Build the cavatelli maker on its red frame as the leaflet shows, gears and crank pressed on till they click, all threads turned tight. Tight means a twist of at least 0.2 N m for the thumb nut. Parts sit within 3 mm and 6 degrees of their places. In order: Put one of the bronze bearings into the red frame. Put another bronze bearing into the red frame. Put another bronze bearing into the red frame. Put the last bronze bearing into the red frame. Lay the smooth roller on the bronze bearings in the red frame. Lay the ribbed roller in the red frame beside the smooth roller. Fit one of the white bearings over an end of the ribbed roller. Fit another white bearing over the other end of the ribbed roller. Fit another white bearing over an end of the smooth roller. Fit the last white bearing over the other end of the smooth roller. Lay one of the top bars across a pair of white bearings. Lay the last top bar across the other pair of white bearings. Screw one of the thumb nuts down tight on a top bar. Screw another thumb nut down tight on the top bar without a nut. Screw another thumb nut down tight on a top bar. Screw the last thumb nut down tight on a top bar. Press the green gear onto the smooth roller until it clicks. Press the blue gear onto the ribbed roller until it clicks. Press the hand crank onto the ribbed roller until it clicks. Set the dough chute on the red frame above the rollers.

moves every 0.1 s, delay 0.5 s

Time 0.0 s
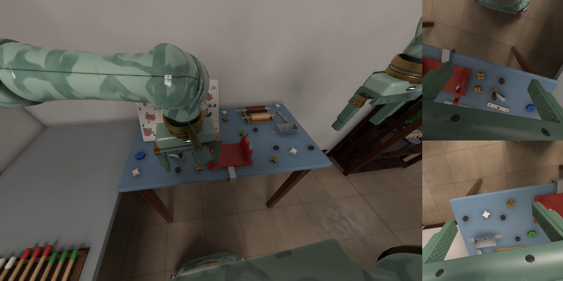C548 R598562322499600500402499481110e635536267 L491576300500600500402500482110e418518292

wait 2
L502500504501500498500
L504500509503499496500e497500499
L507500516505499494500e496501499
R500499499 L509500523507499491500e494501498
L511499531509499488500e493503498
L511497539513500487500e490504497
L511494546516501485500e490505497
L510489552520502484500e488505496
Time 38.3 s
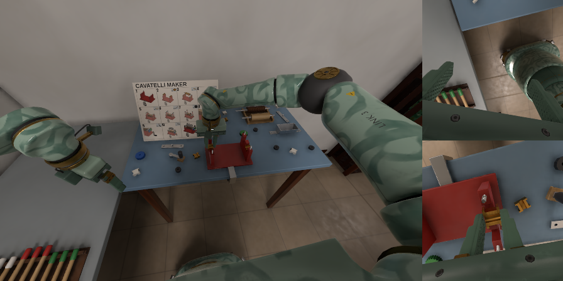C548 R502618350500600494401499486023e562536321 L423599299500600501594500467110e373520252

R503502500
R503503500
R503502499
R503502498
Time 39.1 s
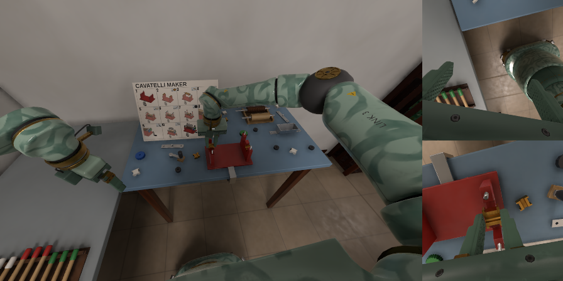C548 R503618350499600494401499486023e563536321 L423599299500600501594500467110e373520252

R500502497
R499502496
R498502497
R498502499
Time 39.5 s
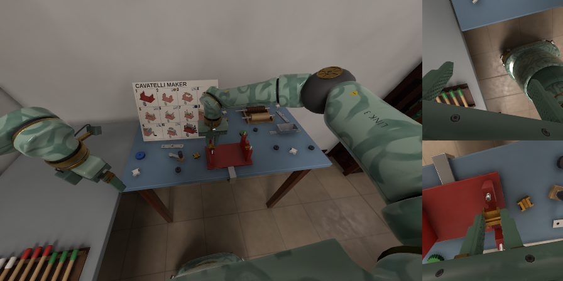C548 R503618350500600494401499486023e563536321 L423599299500600501594500467110e373520252

R499502500499501500500
R499502500
R499502500500499500500
R499502500500497500500
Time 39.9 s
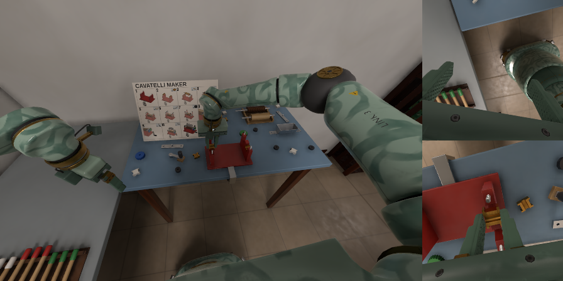C548 R503618349500600494401499487023e563536321 L423599299500600500594500467110e373520252

R500503500500497500500
R500502501500500500500
R499502500500503500500
hold
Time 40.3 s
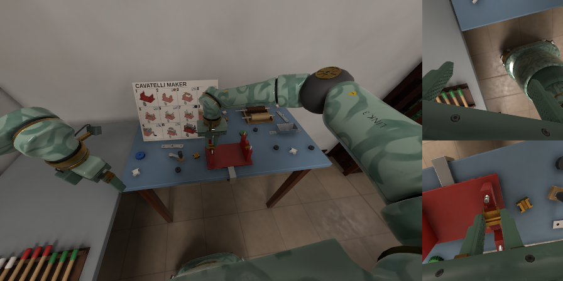C548 R502618349500600493401499487023e563536321 L423599299500600501594500467110e373520252

R500502501500500500500
R501502500500497501500
R501502500500497501500
R500502499500499500500
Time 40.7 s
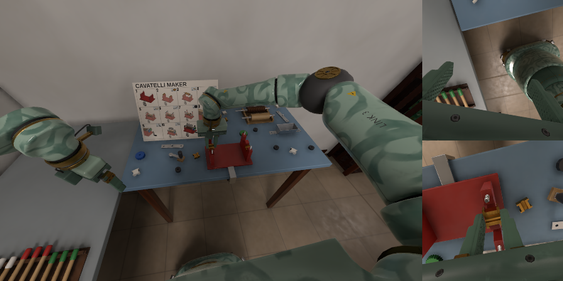C548 R502618350500600493401499486023e562536321 L423599299500600501594500467110e373520252

R501502499500502500500
R501502499500504500500
R502502499499502500500
R501502498499498500500
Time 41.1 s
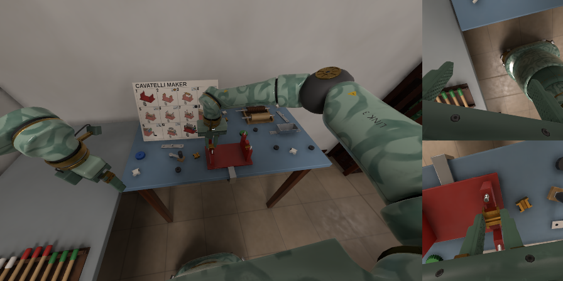C548 R503618350499600494401498485023e563536321 L423599299500600501594500467110e373520252

R501503498500496500500
R501503498500498499500
R501502498499502500500
R500502498499504500500
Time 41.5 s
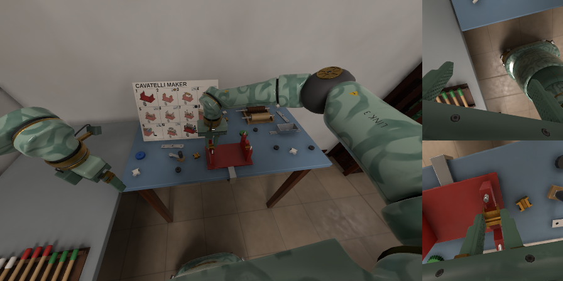C548 R503618350499600494401498488023e563536321 L423599299500600501594500467110e373520252

R499502499
R499502499500499500500
R500502500500496500500
R499502500
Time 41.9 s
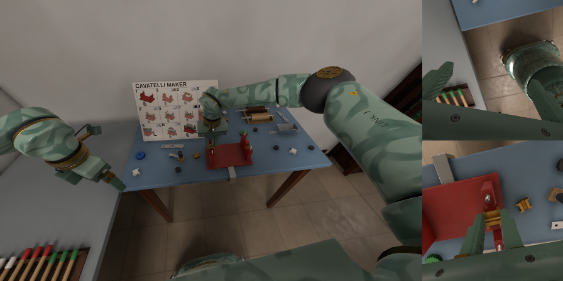C548 R503618349500600494401499485023e563536321 L423599299500600501594500467110e373520252

R499502501499501500500
R500502501499504500500
hold
R502502501500500500500
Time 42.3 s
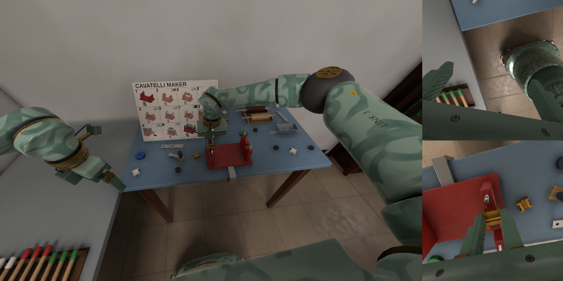C548 R502618349500600494401499486023e563536321 L423599299500600501594500467110e373520252

R503503500500497500500
R503502500500497500500
R503502499500499500500
R502502499500503500500
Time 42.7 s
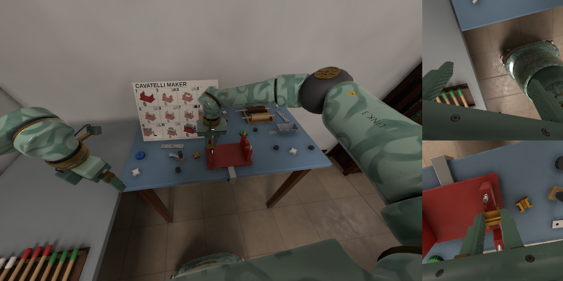C548 R502618350500600494401499487023e562536321 L423599299500600501594500467110e373520252

R502503498
R501502497
R501502497499498500500
R499502498499497500500
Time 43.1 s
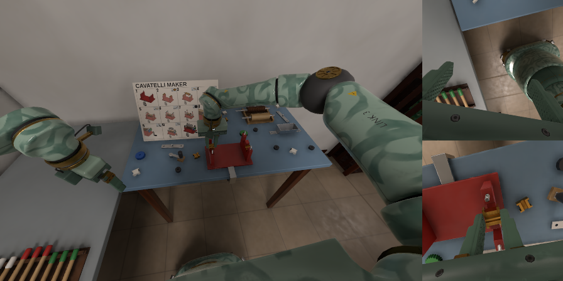C548 R503618350500600494401499485023e563536321 L423599299500600501594500467110e373520252

hold
R498502498500502500500
R497502499500504500500
R497502500499502500500
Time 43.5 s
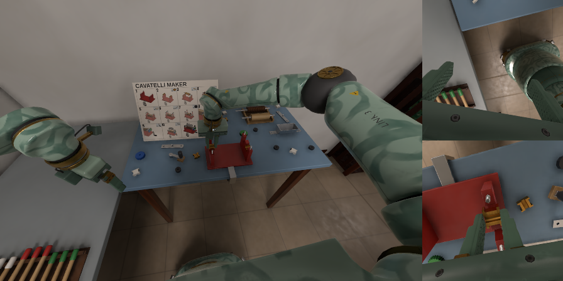C548 R503618349499600494401499487023e564536321 L423599299500600501594500467110e373520252

R498502501499498500500
R500502501500496500500
hold
R500502502500501501500
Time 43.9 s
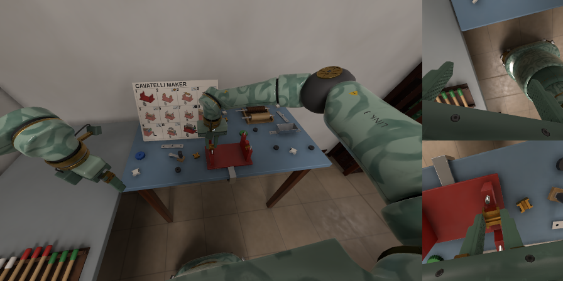C548 R502618349500600494401499487023e563536321 L423599299500600501594500467110e373520252

R501502502500503500500
R502502502500503500500
R503502501500500500500
R503502501500497500500
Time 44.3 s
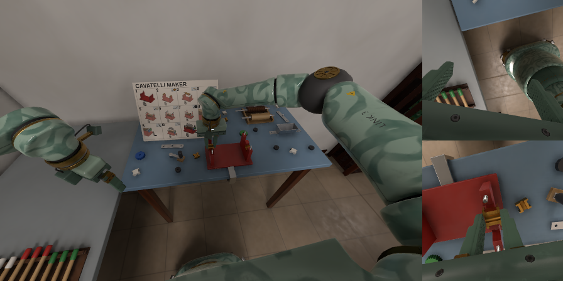C548 R502618349500600494401499485023e562536321 L423599299500600501594500467110e373520252

R503503500500497500500
R503502499500500500500
R503502499500503500500
R502503499499503499500
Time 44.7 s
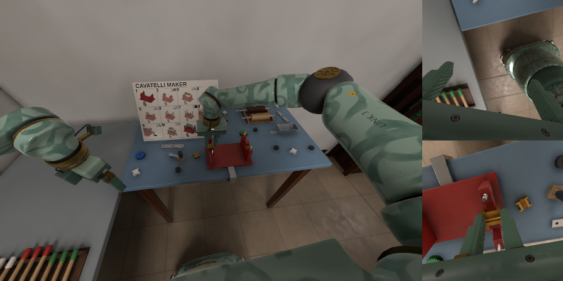C548 R502618350499600494401499488023e562536321 L423599299500600501594500467110e373520252

R502502498499501499500
R502502497500497500500
hold
R500503497
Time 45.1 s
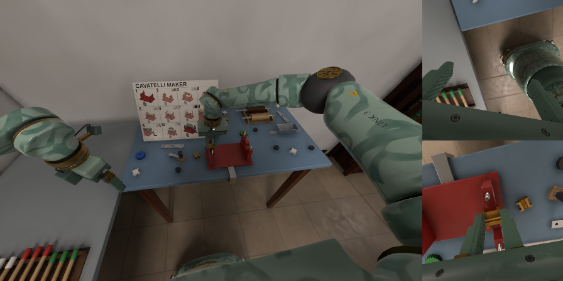C548 R503618350499600494401498486023e563536321 L423599299500600501594500467110e373520252

R500502498499503499500
R499502497499504500500
R499502497499501500500
R499502498500498500500
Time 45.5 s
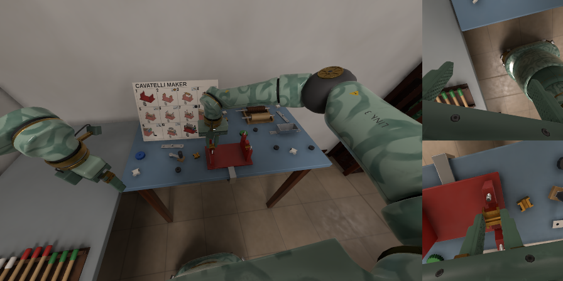C548 R503618349499600494401498485023e564536321 L423599299500600500594500467110e373520252

R498502498500496500500
R498502499499498500500
R499502499499502500500
R499502500500504500500
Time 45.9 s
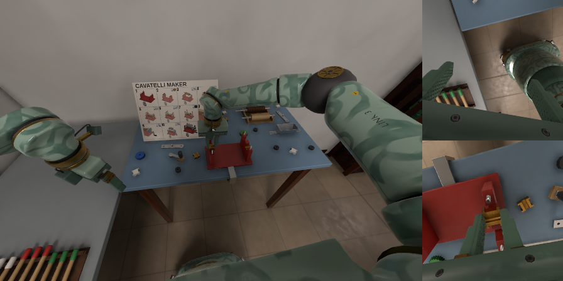C548 R503618349499600494401499488023e564536321 L423599299500600500594500467110e373520252

R498502500
R499502501500499500500
R499502501500496500500
hold
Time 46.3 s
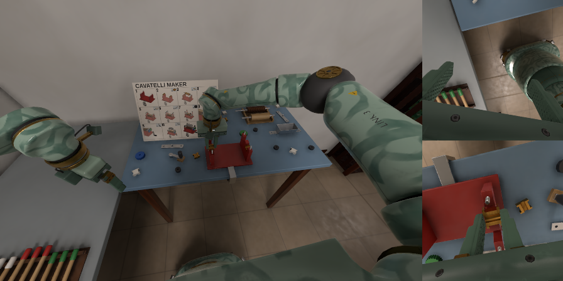C548 R502618349500600494401499485023e563536321 L423599299500600501594500467110e373520252

R499502501500501500500
hold
R500502500500502500500
R500502500
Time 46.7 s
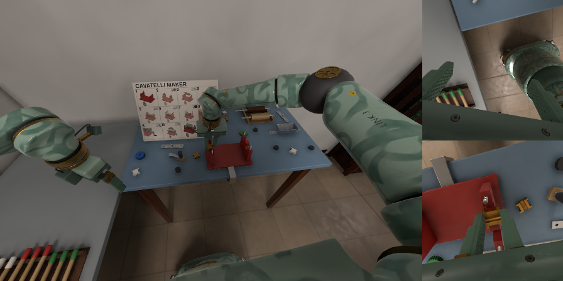C548 R502618349500600494401499486023e563536321 L423599299500600501594500467110e373520252

hold
hold
R503497498502499499500
R505494497503498498500
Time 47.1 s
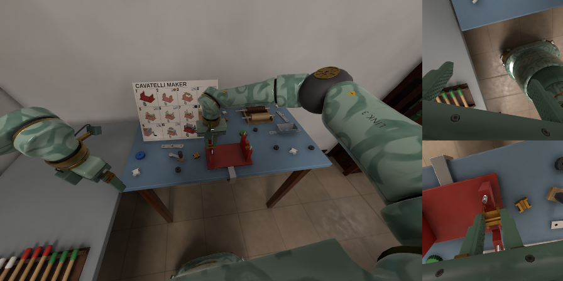C548 R502618349500600494401499486023e562536321 L423599299500600501594500467110e373520252

hold
hold
hold
hold
R501500499499500501500
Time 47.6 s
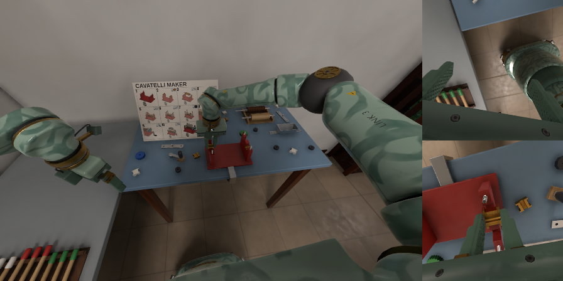C548 R502618349500600495401500487023e563536321 L423599299500600500594500467110e373520252

R501502499496500502500
R501504500493500502500
R501505500494500502500
R501505500
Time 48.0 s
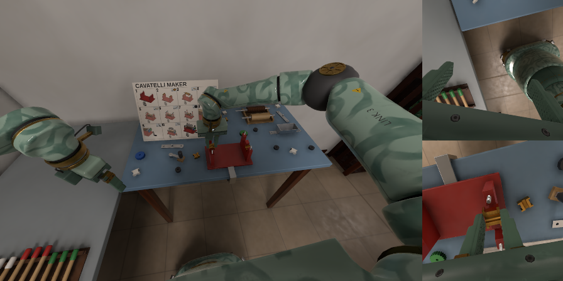C548 R503617349502600497401501486023e563534321 L423599299500600500594500467110e373520252

R501506500
R500506501
R499507502
R498507502
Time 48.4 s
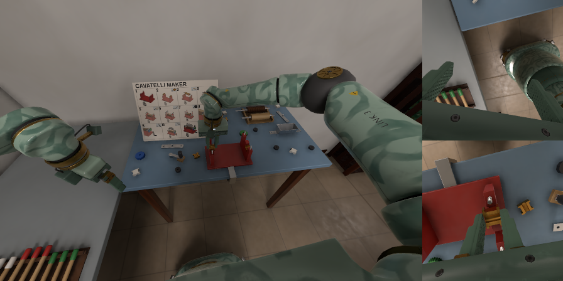C548 R503618348499599490401498486023e563536321 L423599299500600500594500467110e373520252

R499508502501500500500
R499509500503499499500
R500511500503499498500
R500513500502499499500
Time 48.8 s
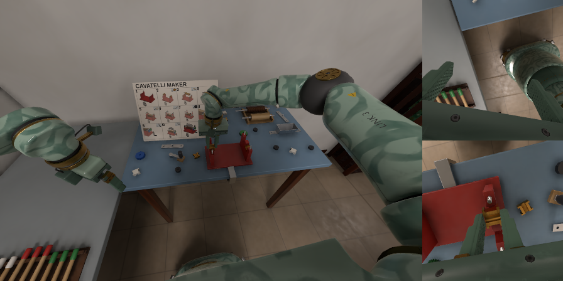C548 R503618349499599489401497486023e563537321 L423599299500600501594500467110e372521253

R500516499
R500501502500500500500
hold
R499499502
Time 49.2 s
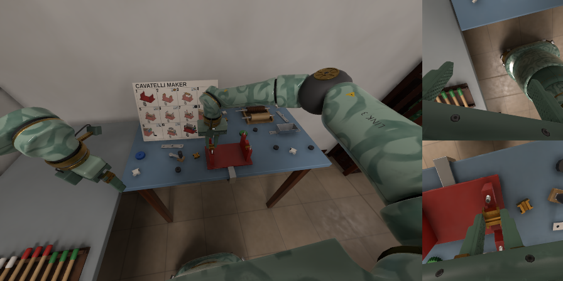C547 R503618350500600492401499486023e562537321 L423599299500600501594500467110e372521253

hold
R500500498500500500500
hold
hold
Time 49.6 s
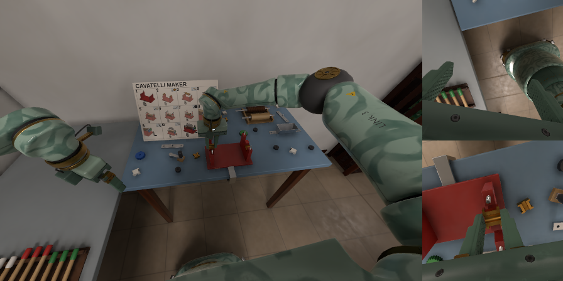C548 R503618350500600493401499486024e562536321 L423599299500600500594500467110e373520252

hold
R500501500
hold
R500502500
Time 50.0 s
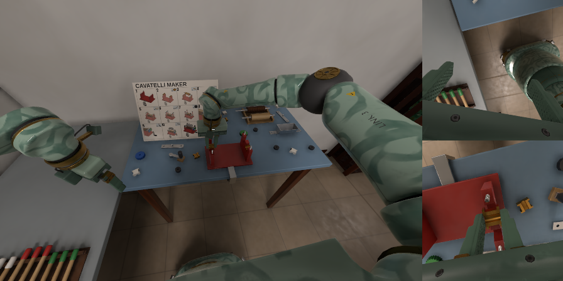C548 R503618349500600493401499486023e562536321 L423599299500600501594500467110e373520252

hold
R500503500
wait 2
R500502500
R501502500
hold
R500503499
hold
R500502499
R499502499
R499502500
hold
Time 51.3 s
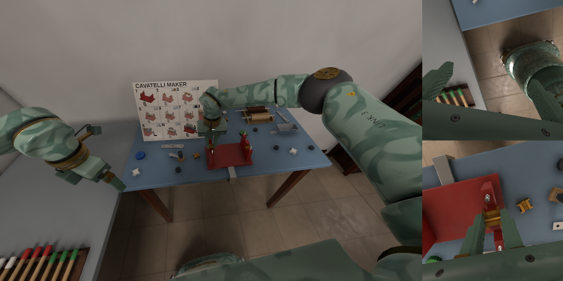C548 R503618350500600493401499486023e562537321 L423599299500600501594500467110e373520252

R499503501
R500502501
R502502501
hold
R503503500
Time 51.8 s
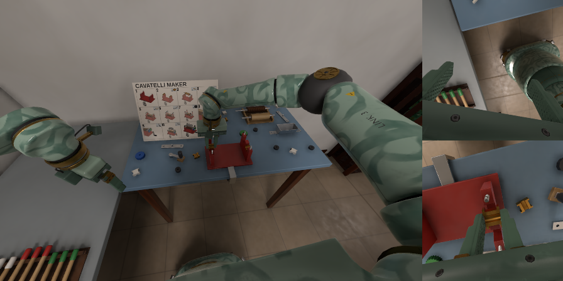C548 R502618350500600493401499486023e562537321 L423599299500600501594500467110e373520252

R504503499
R504503498
R503502497
R502502497
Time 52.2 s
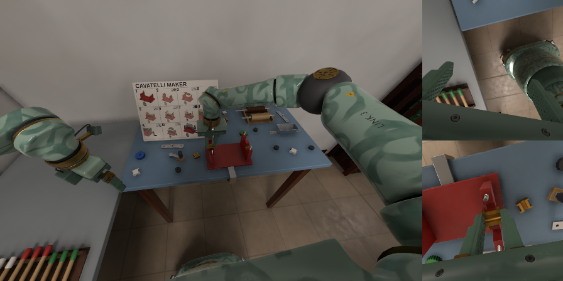C548 R502618350500600492401499486023e562537321 L423599299500600501594500467110e373520252

R500502497
hold
R498503497
R498502498
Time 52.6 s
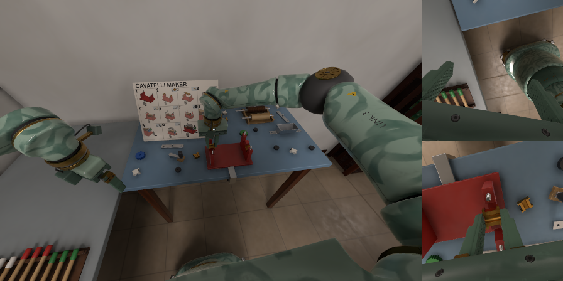C548 R503618350500600493401499485023e563536321 L423599299500600501594500467110e373520252

R497502498
hold
R498502500
R498502501
